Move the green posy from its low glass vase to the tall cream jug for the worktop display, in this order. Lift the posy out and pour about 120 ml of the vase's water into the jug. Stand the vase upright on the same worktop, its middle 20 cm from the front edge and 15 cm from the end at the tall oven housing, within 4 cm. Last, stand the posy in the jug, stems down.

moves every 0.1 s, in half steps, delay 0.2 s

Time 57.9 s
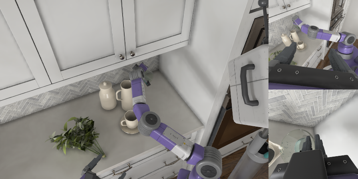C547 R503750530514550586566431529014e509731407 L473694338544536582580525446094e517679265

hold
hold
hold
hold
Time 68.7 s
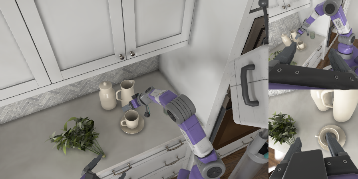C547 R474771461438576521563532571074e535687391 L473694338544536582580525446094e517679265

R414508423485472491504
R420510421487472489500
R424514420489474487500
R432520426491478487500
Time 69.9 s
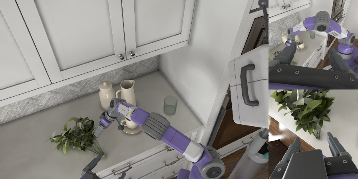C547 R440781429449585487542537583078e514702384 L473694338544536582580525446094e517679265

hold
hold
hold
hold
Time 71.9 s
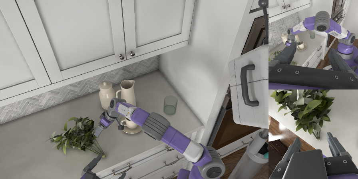C547 R440781429449585487542537583078e514702384 L473694338544536582580525446094e517679265

hold
hold
hold
hold
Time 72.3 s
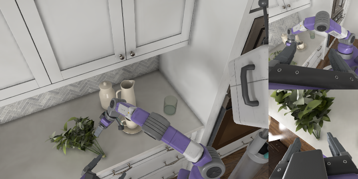C547 R440781429449585487542537583078e514702384 L473694338544536582580525446094e517679265

hold
hold
hold
hold
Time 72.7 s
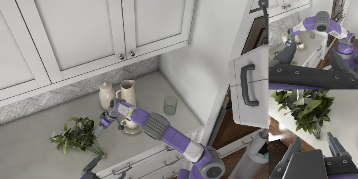C547 R440781429449585487542537583078e514702384 L473694338544536582580525446094e517679265

hold
hold
hold
hold
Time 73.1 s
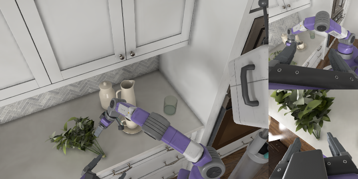C547 R440781429449585487542537583078e514702384 L473694338544536582580525446094e517679265

hold
hold
R492514497
R483530493500500498500
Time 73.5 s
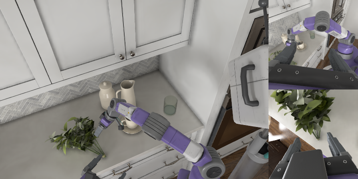C547 R440781429449585487542537583078e514702384 L473694338544536582580525446094e517679265

R477540490502502496500
R477542490
R479540490
R483536493
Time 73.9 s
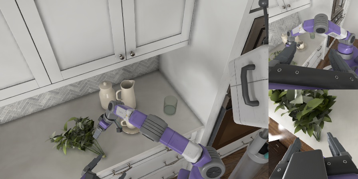C547 R436787428450586489543536583078e510708383 L473694338544536582580525446094e517679265

R482530497
R484528497
R484524497
R486522497
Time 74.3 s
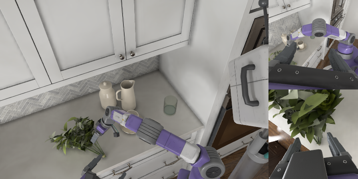C547 R432795427450586489543536583078e507713384 L473694338544536582580525446094e517679265

hold
hold
R500500500
R500500498500500500460
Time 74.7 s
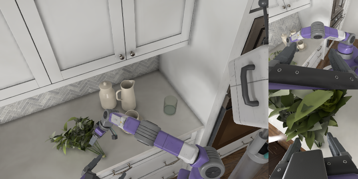C547 R430798426450586489543536583078e506715384 L473694338544536582580525446094e517679265

R500500498500500498460
R500500500500500500460
hold
R500500502500502500460
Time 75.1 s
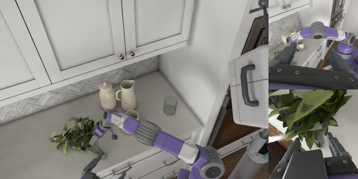C547 R430798426451586489543536583073e506715384 L473694338544536582580525446094e517679265

R500500500500500500460
R500500500500500500490
R500500500500500500490
R500498500500500500490
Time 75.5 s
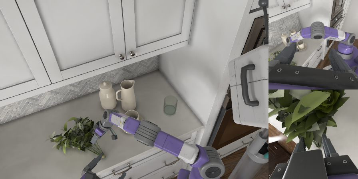C547 R430798426450586489543536583048e506715384 L473694338544536582580525446094e517679265

hold
hold
hold
hold
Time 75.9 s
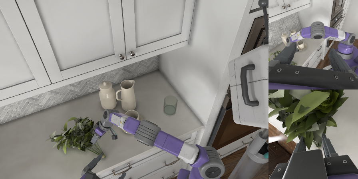C547 R430798426450586489543536583047e506715384 L473694338544536582580525446094e517679265

hold
hold
hold
hold
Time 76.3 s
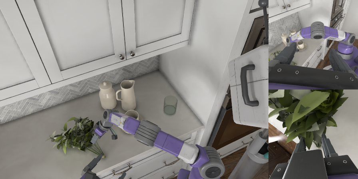C547 R430798426450586489543536583047e506715384 L473694338544536582580525446094e517679265

hold
hold
hold
hold
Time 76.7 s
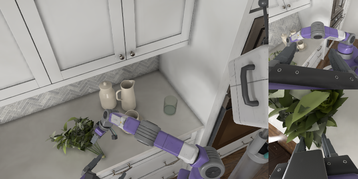C547 R430798426450586489543536583047e506715384 L473694338544536582580525446094e517679265

hold
hold
hold
hold
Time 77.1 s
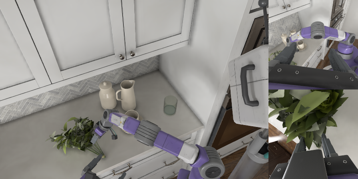C547 R430798426450586489543536583047e506715384 L473694338544536582580525446094e517679265

hold
hold
hold
hold
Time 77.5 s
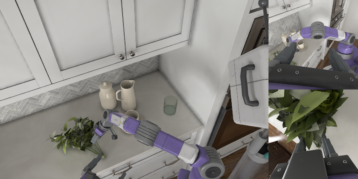C547 R430798426450586489543536583047e506715384 L473694338544536582580525446094e517679265

hold
hold
hold
hold
